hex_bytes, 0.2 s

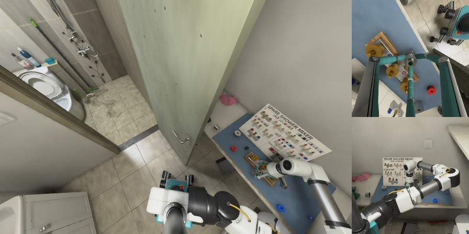R 564 896 81, 0 100 0, -87 0 50, 30, tips 0 -21 198, 19 10 198, -18 11 198. Base. Camera 1831, -1 86 51, 100 1 0

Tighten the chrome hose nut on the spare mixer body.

8017FC8037FA7FDD77E878006DB87F9718BF8D86A98D98D8800800800
